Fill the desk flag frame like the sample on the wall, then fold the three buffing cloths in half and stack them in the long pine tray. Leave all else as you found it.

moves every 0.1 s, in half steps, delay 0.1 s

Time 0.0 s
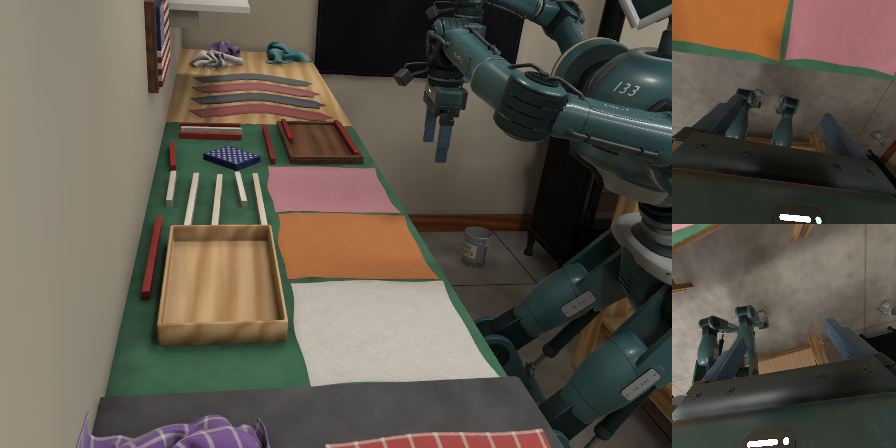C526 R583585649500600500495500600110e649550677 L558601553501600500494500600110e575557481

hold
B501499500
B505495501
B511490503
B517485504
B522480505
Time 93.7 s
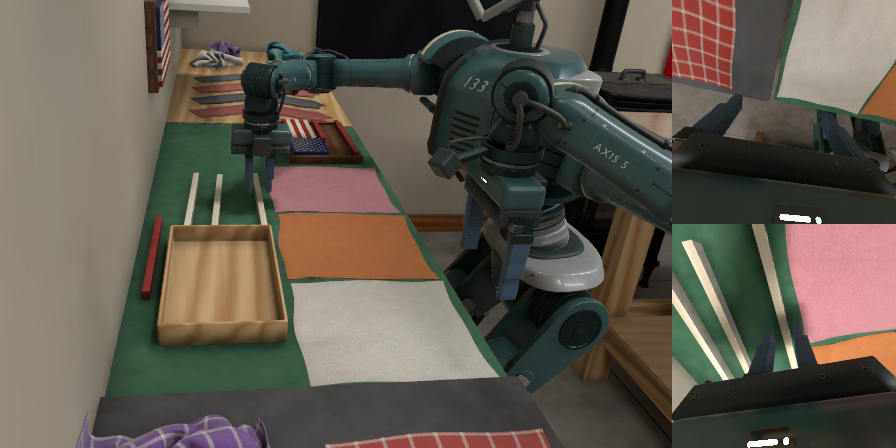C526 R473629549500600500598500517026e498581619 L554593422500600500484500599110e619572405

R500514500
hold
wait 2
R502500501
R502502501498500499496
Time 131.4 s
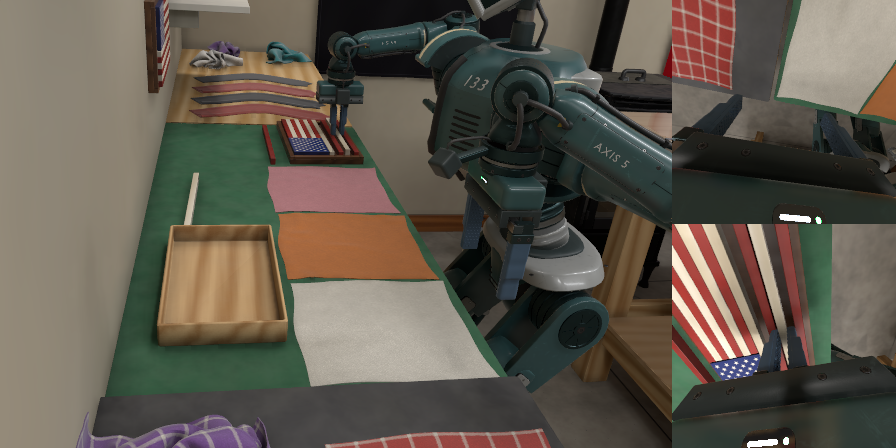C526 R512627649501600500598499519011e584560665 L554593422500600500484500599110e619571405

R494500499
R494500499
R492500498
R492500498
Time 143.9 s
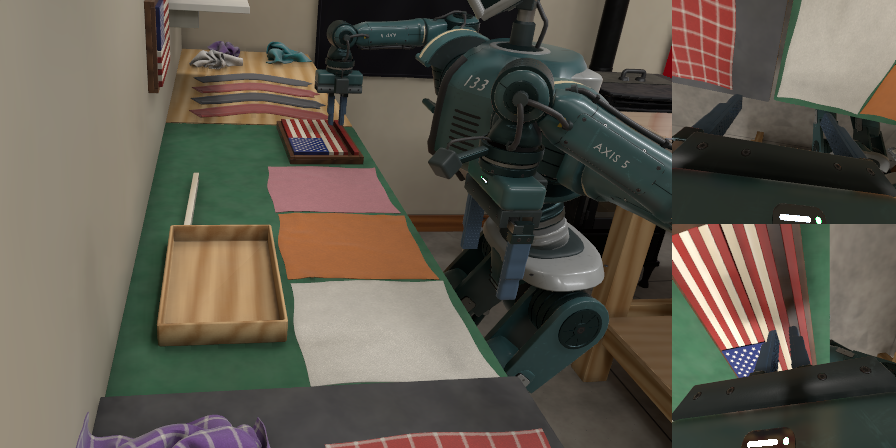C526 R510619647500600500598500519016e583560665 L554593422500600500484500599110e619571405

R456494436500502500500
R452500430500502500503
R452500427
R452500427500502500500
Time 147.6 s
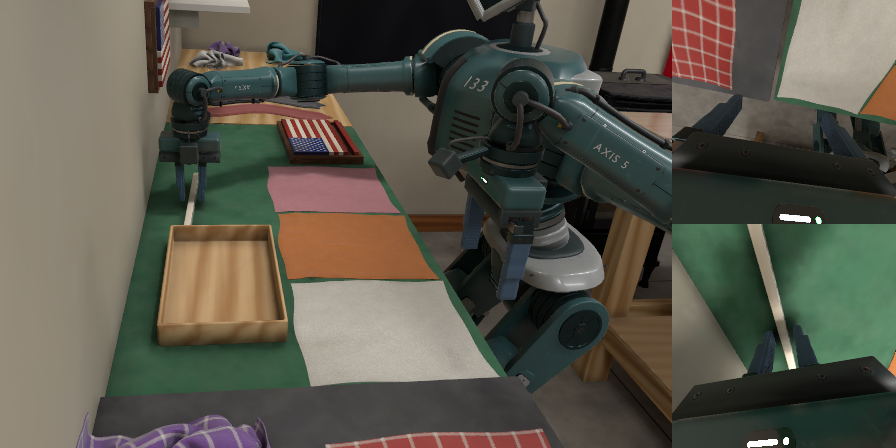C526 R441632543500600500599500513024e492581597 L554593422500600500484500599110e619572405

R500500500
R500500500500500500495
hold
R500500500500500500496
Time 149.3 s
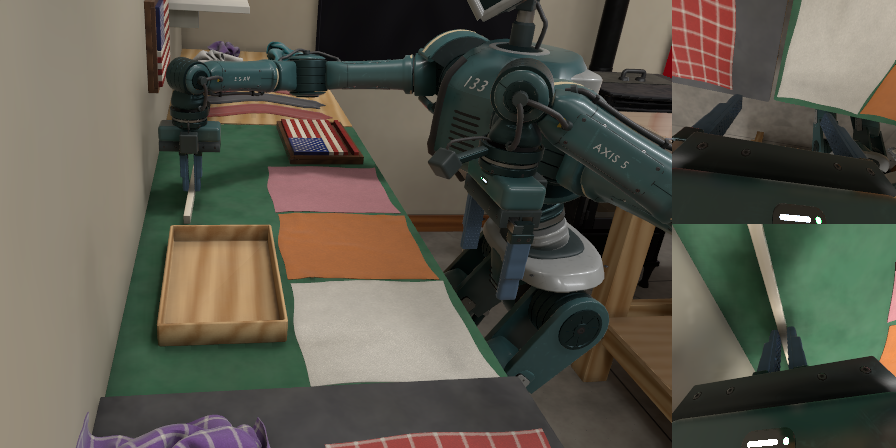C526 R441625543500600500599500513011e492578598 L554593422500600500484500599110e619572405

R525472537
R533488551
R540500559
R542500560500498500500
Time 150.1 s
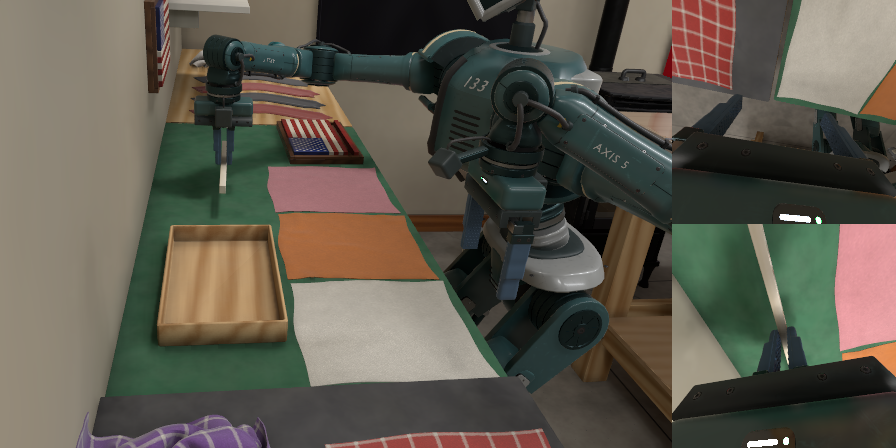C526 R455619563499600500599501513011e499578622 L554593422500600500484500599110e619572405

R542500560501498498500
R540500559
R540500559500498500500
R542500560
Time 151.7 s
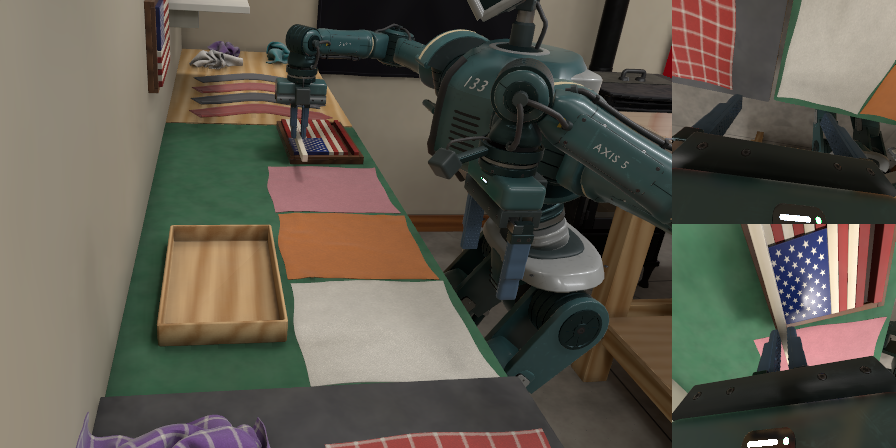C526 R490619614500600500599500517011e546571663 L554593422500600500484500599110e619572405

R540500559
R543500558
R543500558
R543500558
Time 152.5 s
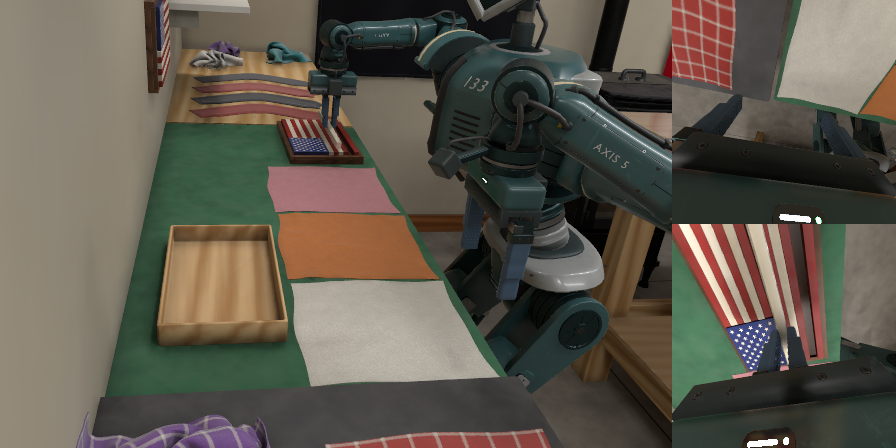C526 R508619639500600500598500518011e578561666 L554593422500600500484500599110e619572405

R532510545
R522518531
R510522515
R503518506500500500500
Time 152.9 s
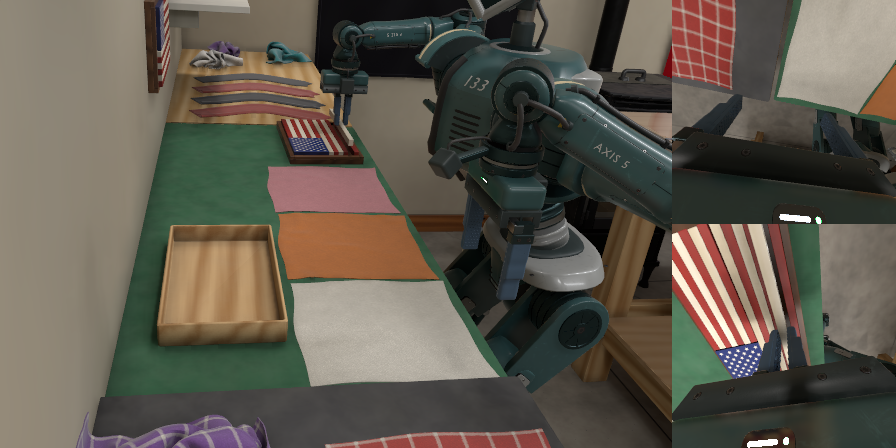C526 R514621648500600500598500518011e587559664 L554593422500600500484500599110e619572405

R500510500
hold
hold
R500500500
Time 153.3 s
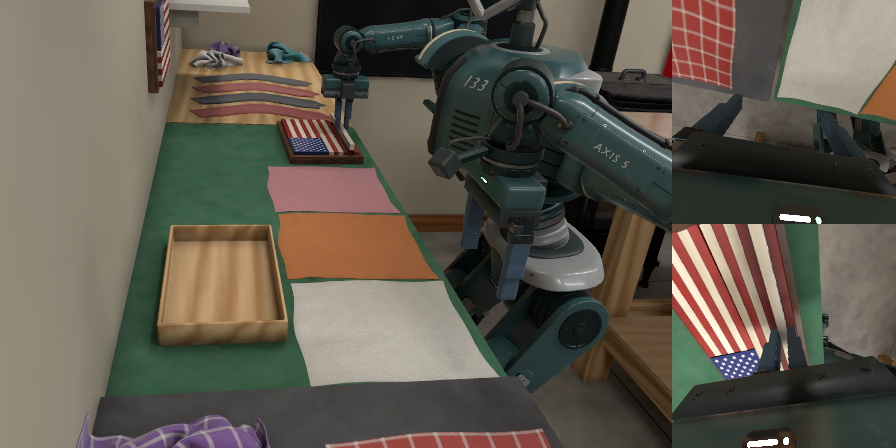C526 R515623649500600500598500518011e588558664 L554593422500600500484500599110e619572405

hold
R499502502500498500500
R497502501498498499500
R497502501
hold
R500502500
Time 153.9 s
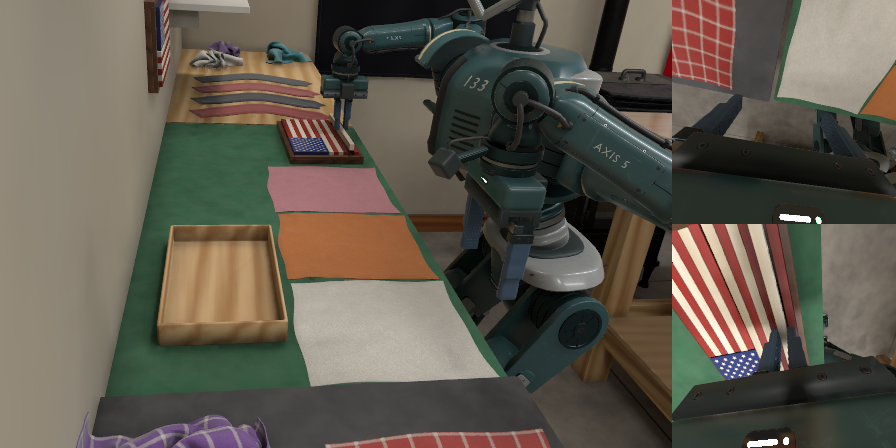C526 R514623649500600499598500519011e587558664 L554593422500600500484500599110e619572405

R500502500
hold
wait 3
R500502500
R500504500
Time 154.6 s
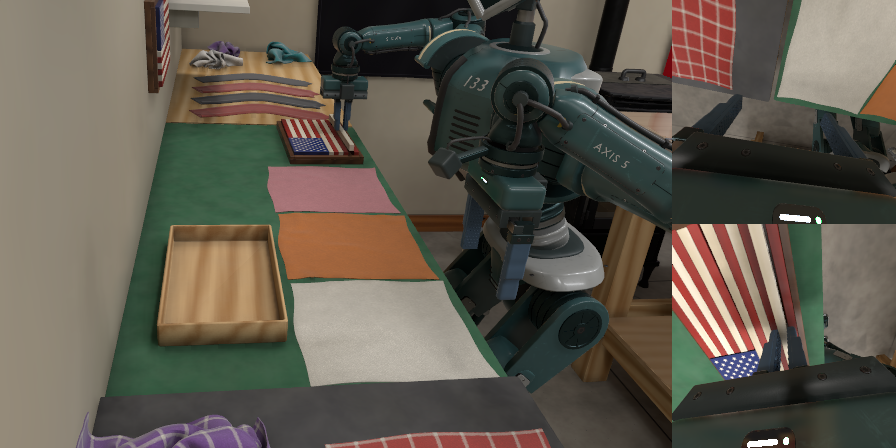C526 R514624649500600500598500519011e587558664 L554593422500600500484500599110e619572405

R500506500
R500508500
R500508500
R500508500
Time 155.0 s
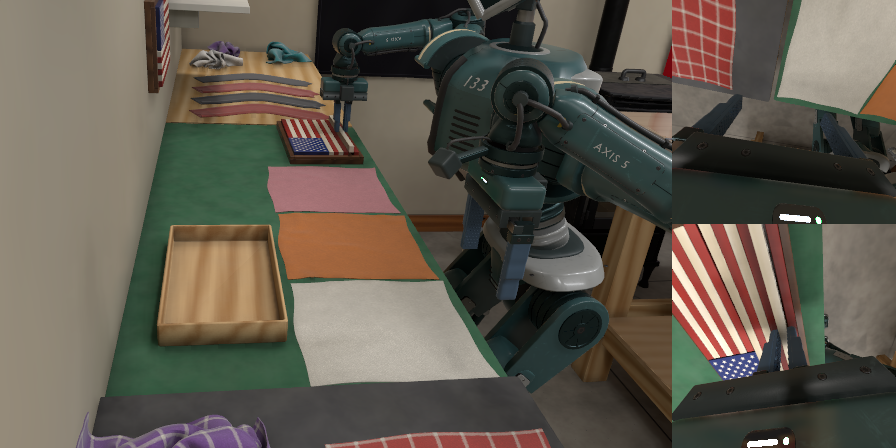C526 R514625649501600499598500519011e587558664 L554593422500600500484500599110e619572405

R500506500
R500506500
R500506500
hold
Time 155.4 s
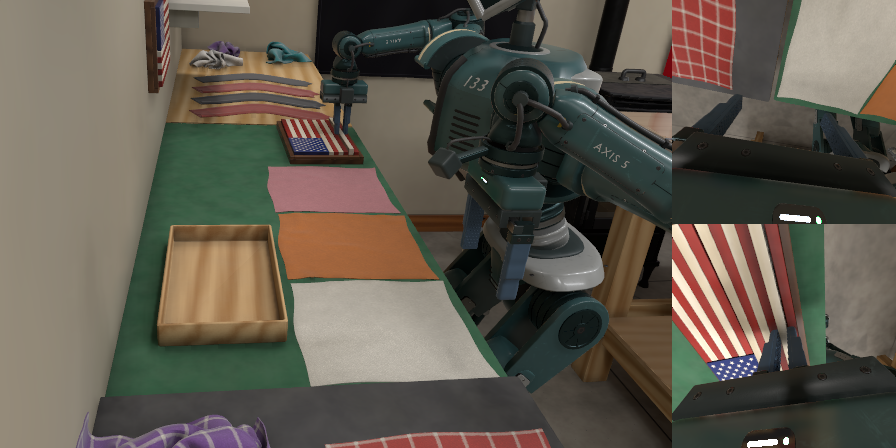C526 R514627649500600499598500519011e586558664 L554593422500600500484500599110e619572405

hold
hold
R500500500500500500505
hold
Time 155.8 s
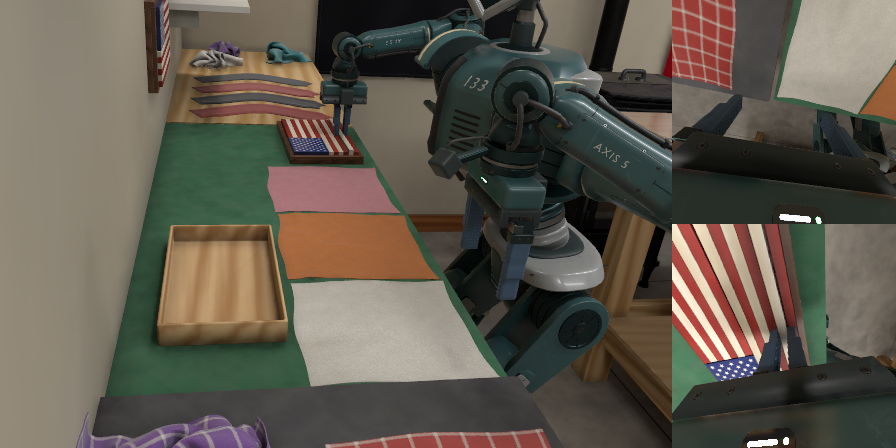C526 R514627649500600499598500519011e586558664 L554593422500600500484500599110e619572405

hold
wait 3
R500496500 L491500504500504500500
R500490500 L481502510500508500497
R500480500e503502499 L461504520500514500500e462480486
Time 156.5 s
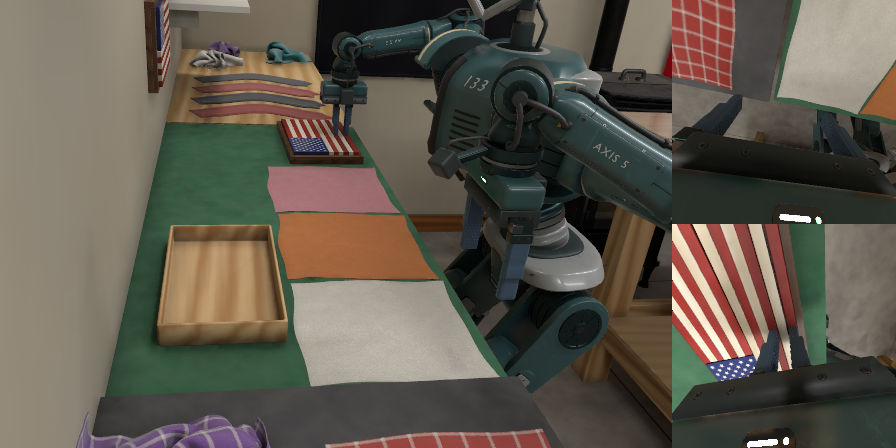C526 R514627649500600499598500519016e586558664 L553593423500600500485500599110e618571405

R500472500e503502499 L445506529500520500497e444478482
R497468496e504504500 L429508536500526500500
R496468491500500500504 L420508540500530500497
R492474482 L420508545500532500500
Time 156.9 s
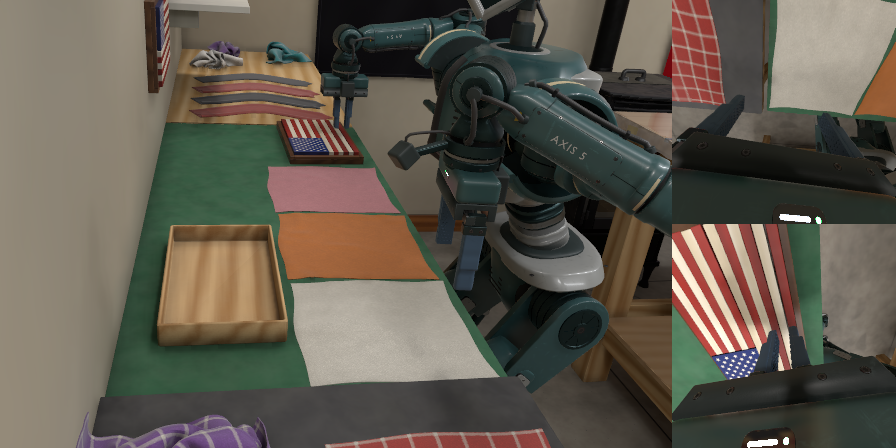C526 R514621649500600500598500519016e587559664 L542595428500600500499500600104e606568401

R487482474500500500505 L424508549499532502497
R482488467 L432508556499532502500
R481490464500502500504 L441508564500532500496
R479492463 L454508570500532500500
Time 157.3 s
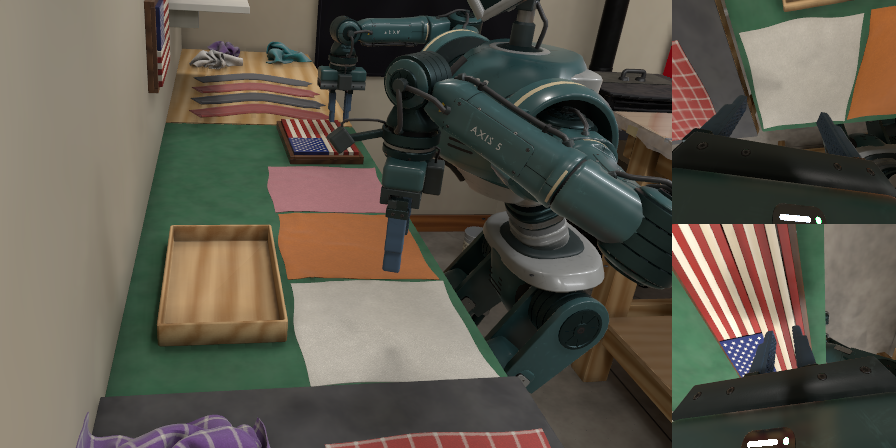C526 R512617644500600500598500519024e584560665 L526596439500600500522500597098e584568399

R479492463500500500504 L463508578501532503497
R481492464500500500500 L473508586501530503500
R481494464500502500504 L478508589500530500496e416494527
R482494462 L479508591500532500500e415488533
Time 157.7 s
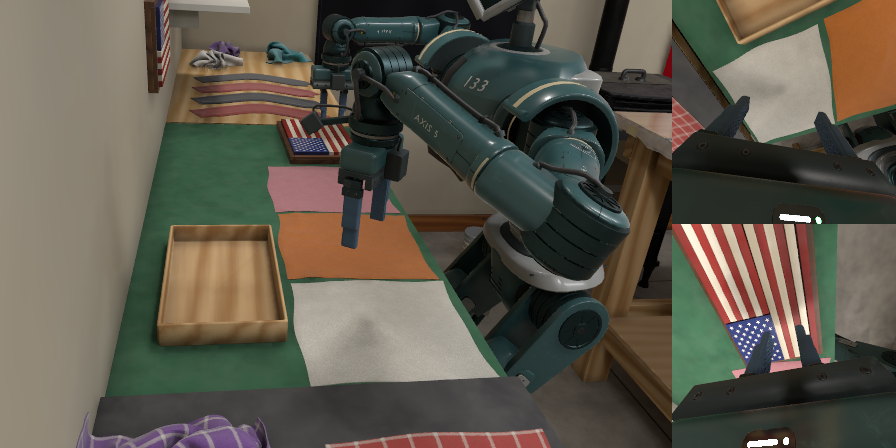C526 R507615636500600500598500519032e576561666 L518598455500600500544500590091e565568402

R485494462500502500504 L480508592500532500496e419478537
R488496461 L481510590500530500500e420480545
R491498463500500500503 L481510590502530501496
R492498461 L483510591502532501500
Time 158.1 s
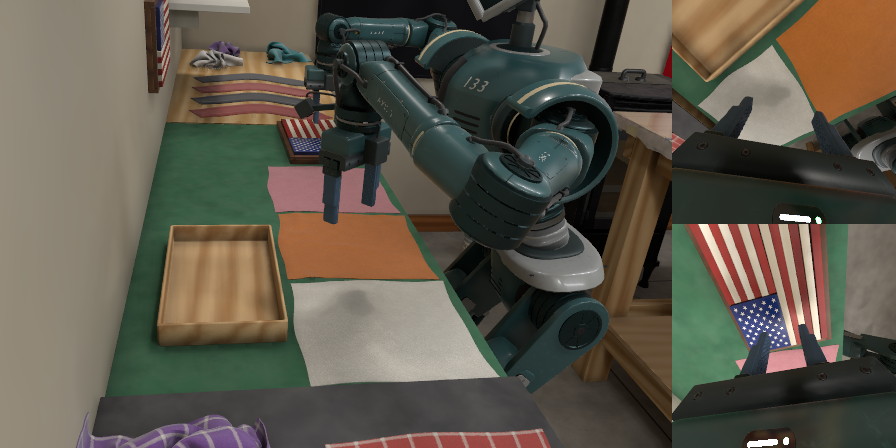C526 R504614628500600500599500517040e568564667 L514600474500600499564501577083e547564410

R493500459499500502504 L488510592500530500497
R496502461 L492512592500526500500
R499502461500500500503 L494514593502524501497
R500502459 L497516592502522501500
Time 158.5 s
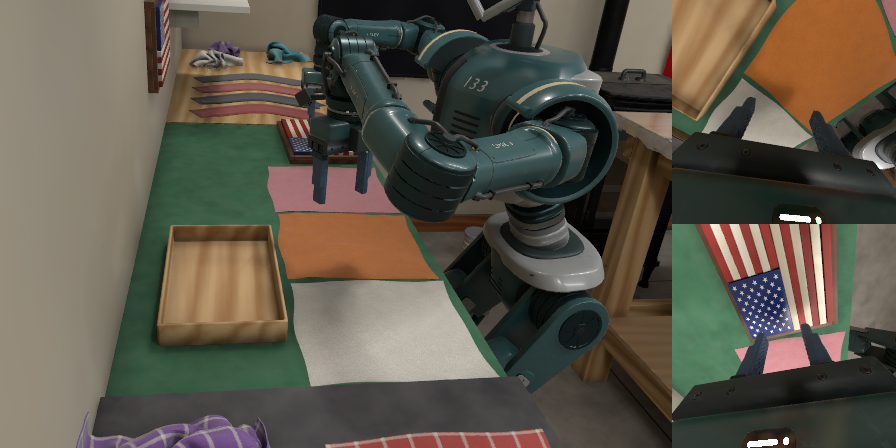C526 R503614620499600500599501517047e562566666 L511602494500600499579500562076e531564423

R501504457500500500503 L499516591500522500497
R503506458 L501516592500522500500e452494581
R505506459498500499504 L503516593500522500497
R504506461 L502516591502522501500
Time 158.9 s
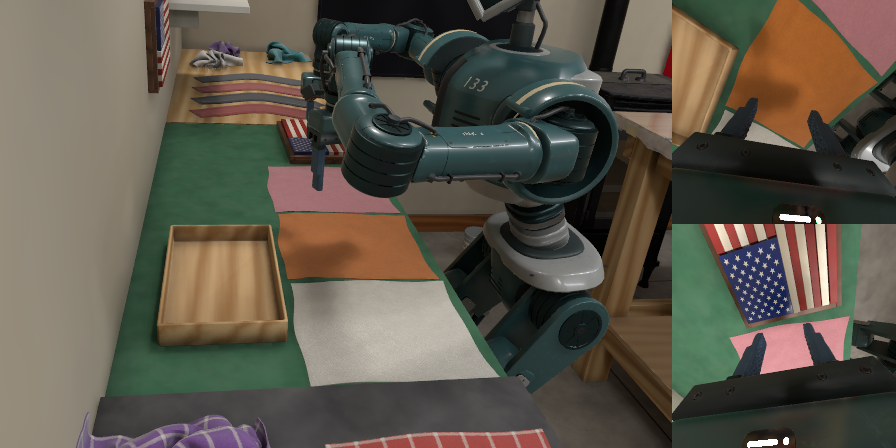C526 R503615611500600500599500517053e554568665 L511606513500600499588500548070e519564440

R504508461500500500503 L502518591502522501497
R504512463 L502518591502522501500
R503516470 L501516592500524500497
R503524479 L503518589500522500500
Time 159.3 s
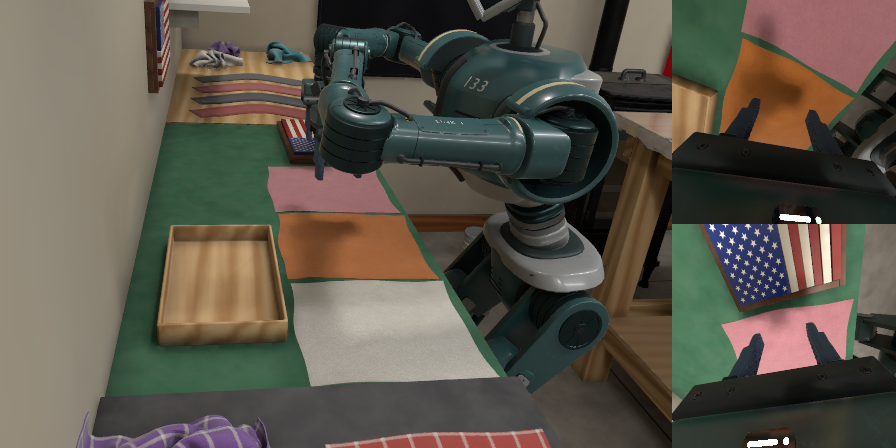C526 R504616603500600500599500517060e547571664 L511609533500600500594500533064e512565459

R502530485 L501524583502520501500
R500534491 L501540564502516501500
R498538495 L501556544500510500500
R499538497 L500566521
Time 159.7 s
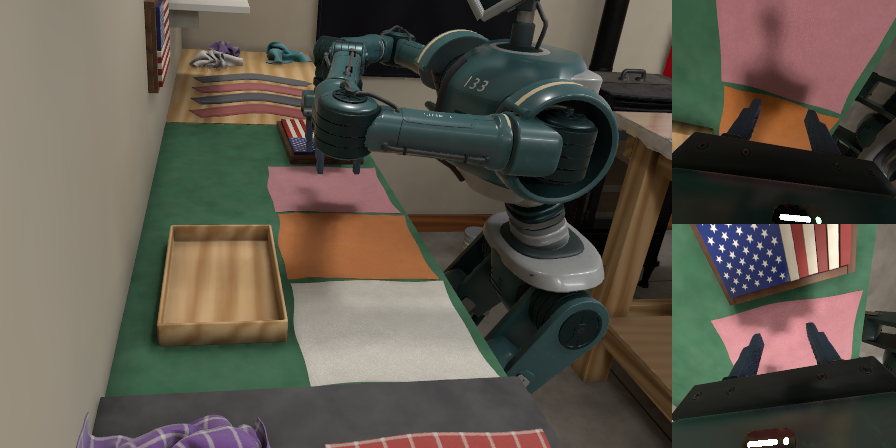C526 R505622599500600500599500517060e544572663 L512615550500600500598500519061e510567475

R500532500 L499566506502502501500
R500522500 L500550500
R500514500 L501530498
L500514500
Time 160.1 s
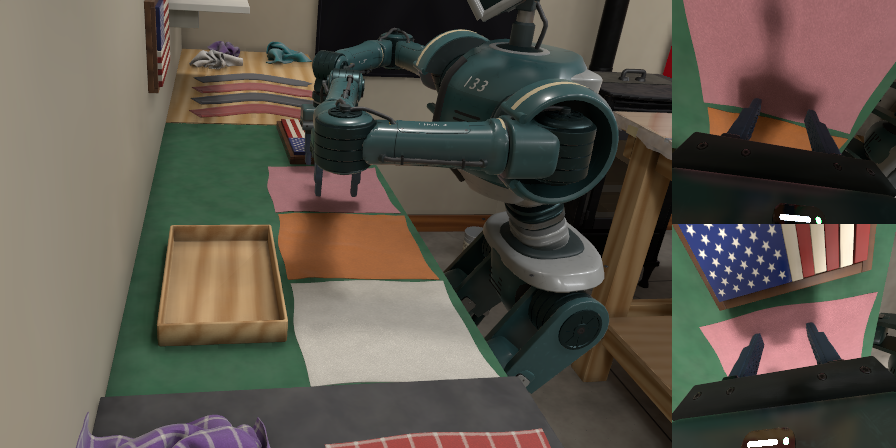C526 R505629599500600500599500517060e544573663 L512628553500600500599500516061e510574478

R500502500
hold
hold
R500502500 L500502500
R500508500 L500510500
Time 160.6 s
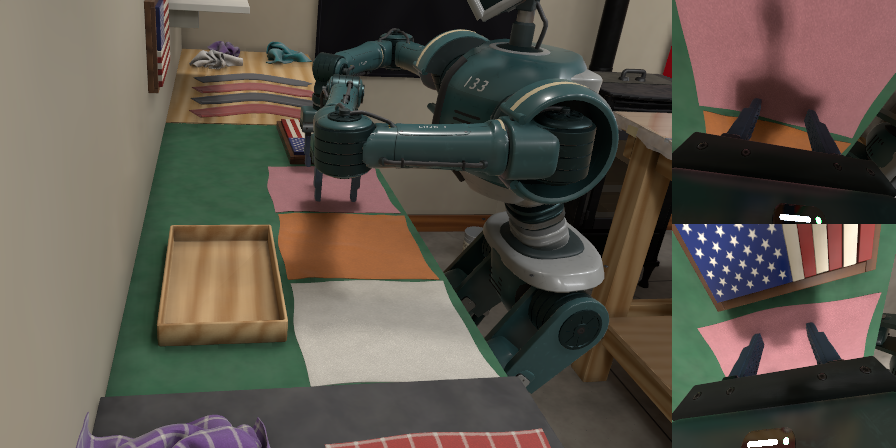C526 R505630599500600500599500517060e544574663 L512630553500600500599500517061e510575477

R500514500 L500514500
R500514500 L500512500
R500510500 L500510500
R500506500 L500508500
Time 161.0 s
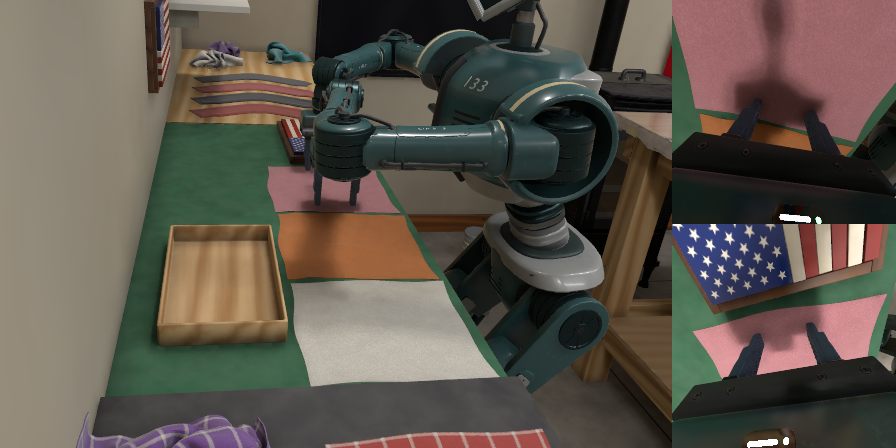C526 R505633599500600500599500517060e544574663 L512632553500600500599500517061e510576477

R500504500 L500506500
R500504500 L500506500
R500506500 L500508500
R499506502 L500508500500500500497
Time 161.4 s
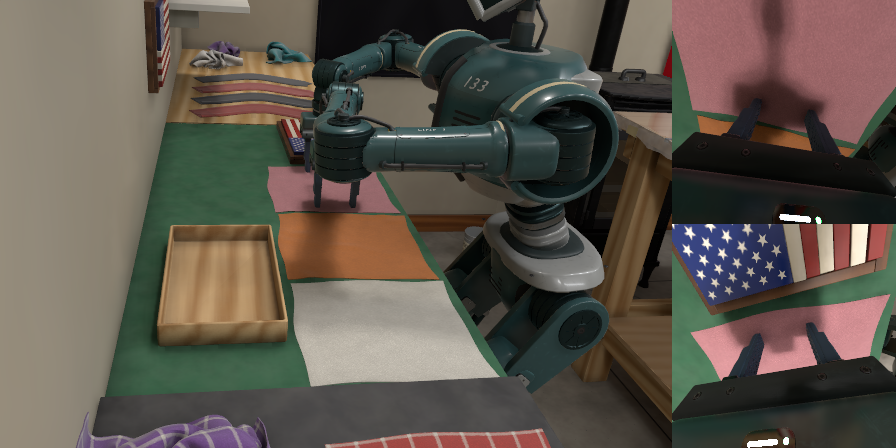C526 R505633599500600500599500517060e544574663 L512633553500600500599500516061e510577477

R499506502
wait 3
L498506499
hold
L498506499500500500500
hold
R499504502500500500493 L498506499500500500495
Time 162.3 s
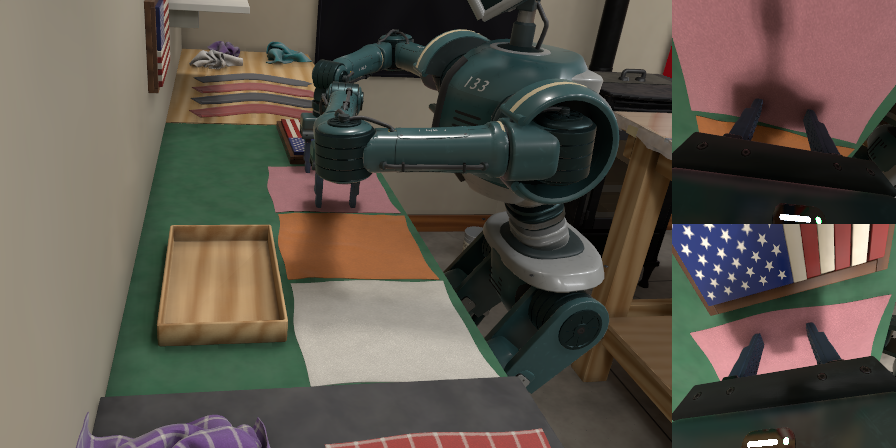C526 R505634599500600499599500517060e544574663 L512633553501600501599499516059e510577477

hold
hold
hold
R500504500500500500494 L500506500498500499493
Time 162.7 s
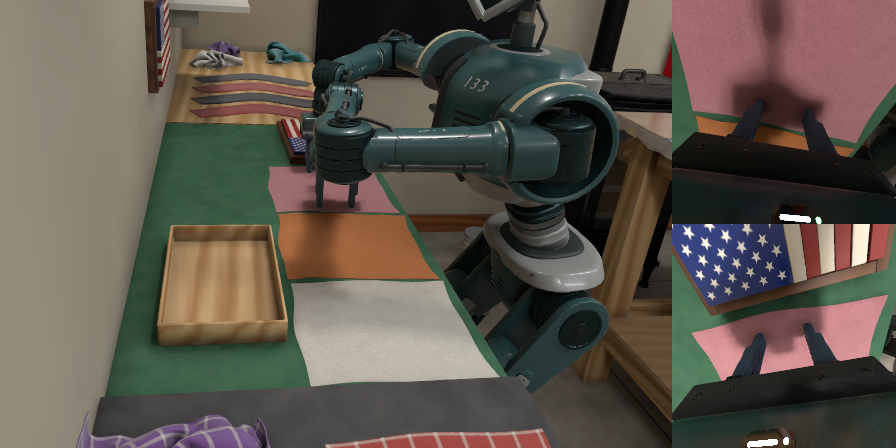C526 R505634599500600499599500517054e544574663 L512633553501600501599499516054e510577477

R500506500
hold
hold
R500504500500500500494 L500506500500500500494
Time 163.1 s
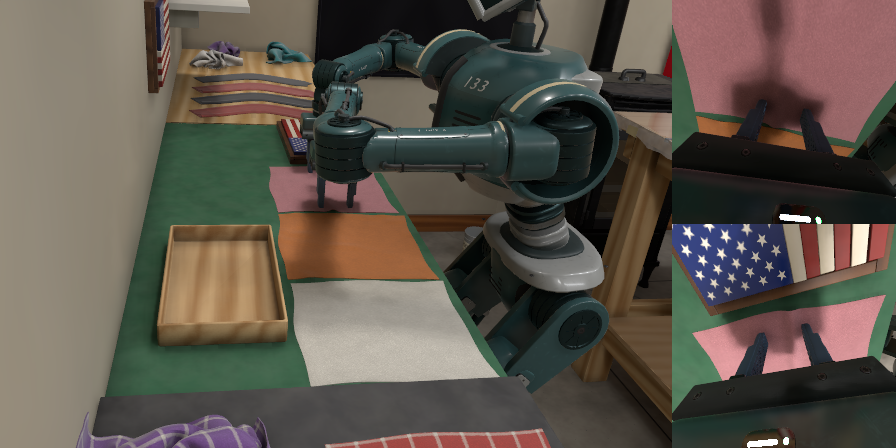C526 R505634599500600499599500517048e544574663 L512633553501600500599499516048e510577478

hold
hold
hold
R497506501500500500494 L498506499500500500494
hold
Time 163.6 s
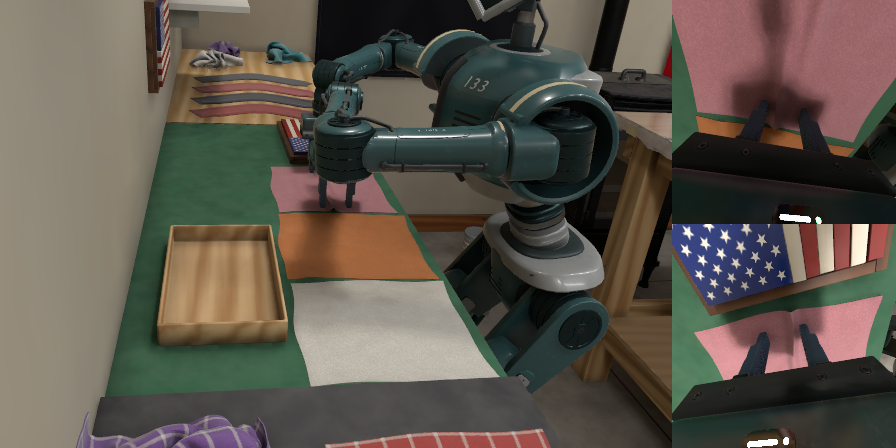C526 R505634599500600500599500517039e544574663 L512633553501600500599499516039e510577478

hold
R500504500
R500504500500500500494 L500506500500498500494
hold
hold
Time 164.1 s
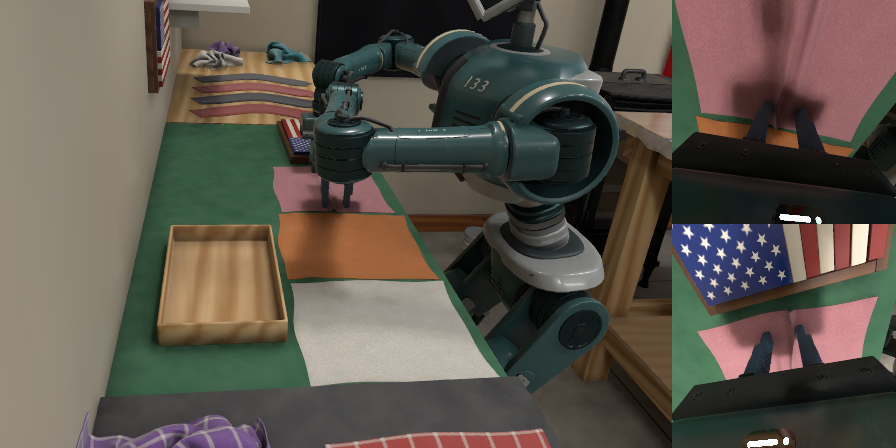C526 R505634599500600500599500517032e544574663 L512633553501600500599499517032e510577477

R499506502
R499506502500500500494 L498506499500500500494
hold
hold
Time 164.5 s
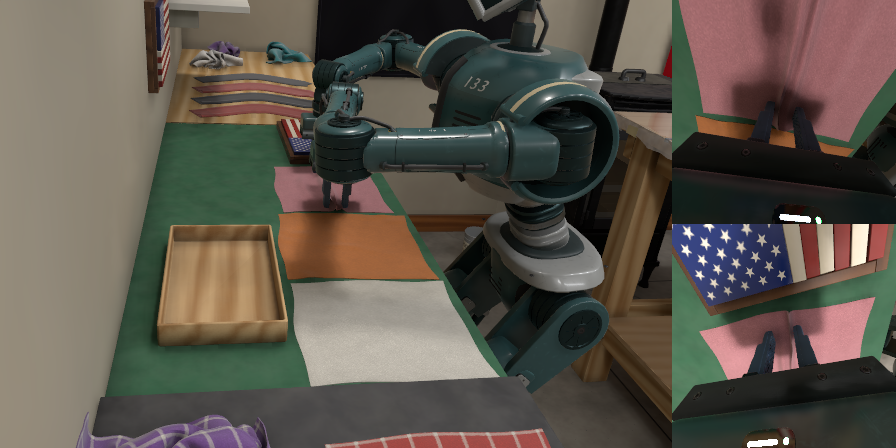C526 R505634599500600500599500517027e544574663 L512633553501600501599499517027e510577477

hold
R500504500500500500494 L498506499498500499494
hold
L500506500500500500500
hold
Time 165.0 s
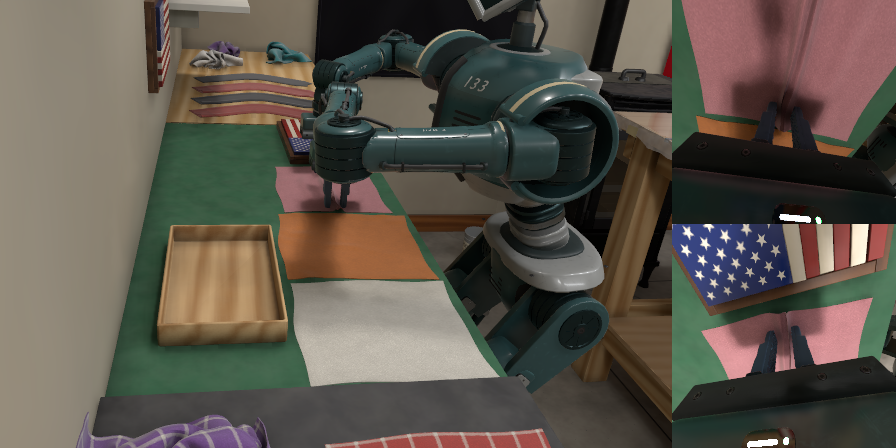C526 R505634599500600500599500517021e544574663 L512633553501600500599499517021e510577478

R497506501500500500494 L500506500500500500494
hold
hold
R500504500
R500504500500500500494 L498506499500500500494
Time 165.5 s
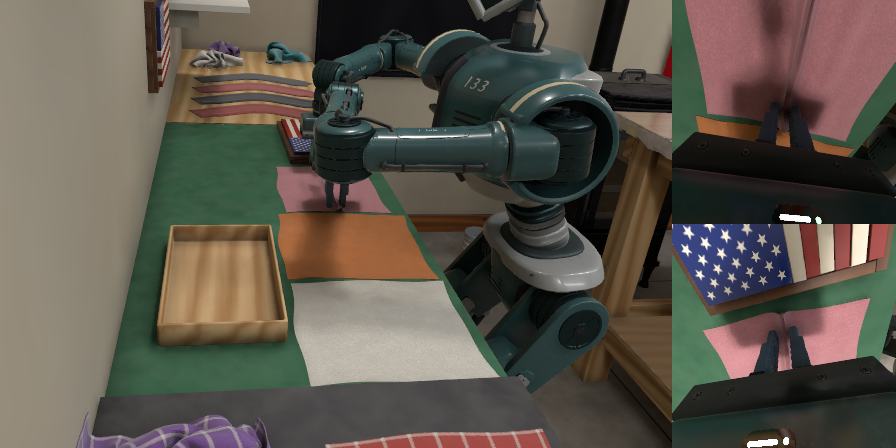C526 R505634599500600500599500517016e544574663 L512633553501600500599499517016e510577477

hold
hold
hold
R497506501500500500497 L500506500500500500497
L500506500500500500497
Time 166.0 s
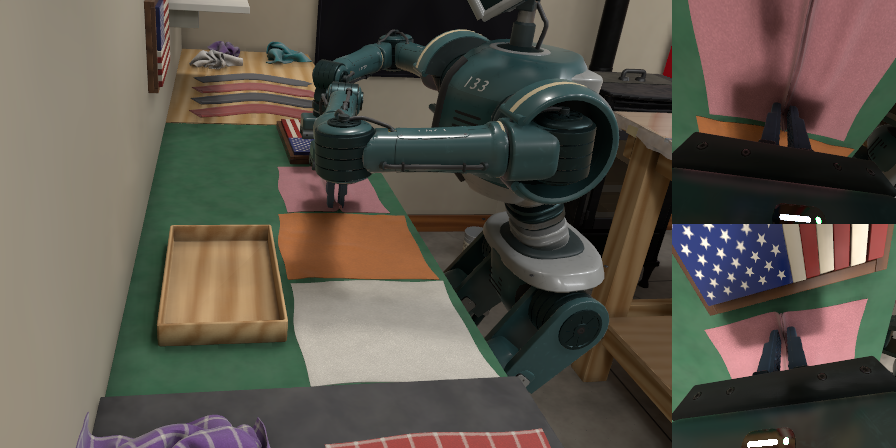C526 R505634599500600500599500517011e544574663 L512633553501600501599499516010e510577477

R499504502
hold
R499506502500500500495 L498506499498500499495
hold
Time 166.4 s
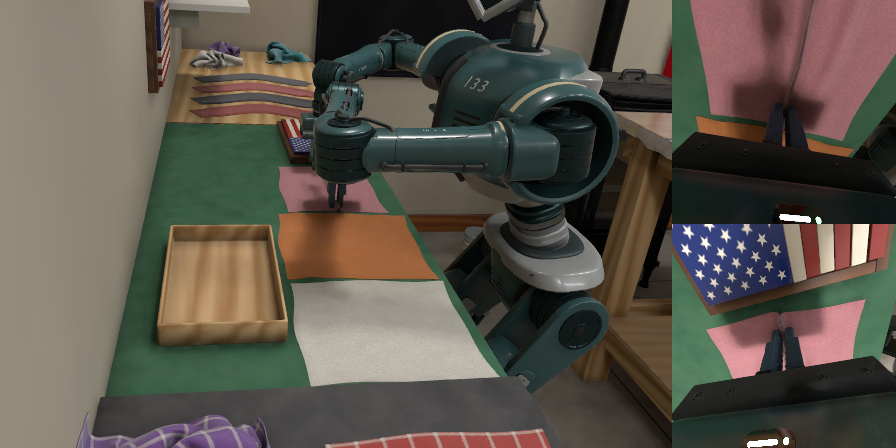C526 R505634599500600500598500517003e544574663 L512633553501600501599499516003e510577477

hold
R499504502
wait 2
R499500502 L498502499
R499492502 L498496499
R500480500 L500482500
R500466500 L503466499
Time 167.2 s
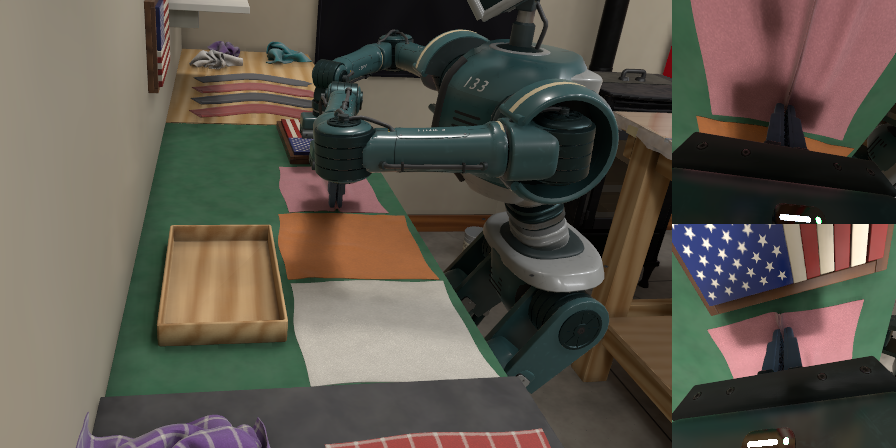C526 R505633599500600500599500517003e544574663 L512633553501600500599499516003e510577478

R500452500 L503452499
R498442499 L500444500
R498436499 L502436501
R499432497 L502430501
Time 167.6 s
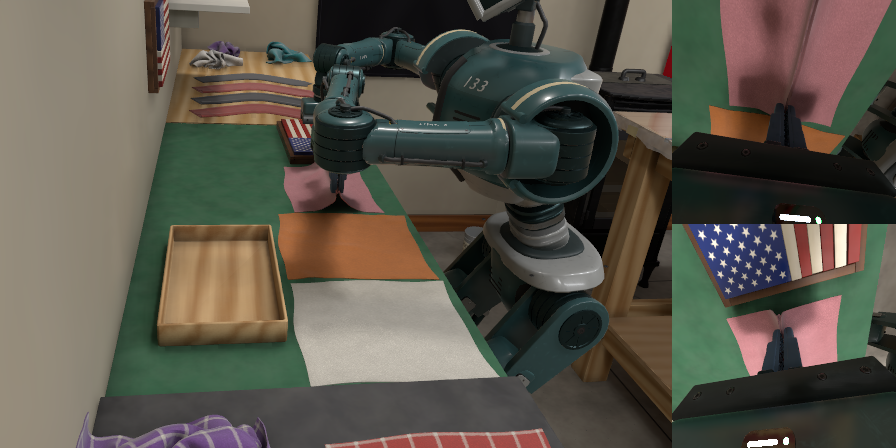C526 R505624599500600500599500517003e544573663 L512623553501600500599499516003e510573478

R500430496 L501430498499498502500
R498432492 L499434493
R493442484 L497442485e502460488
R490452474 L490450476502500501500e504456477
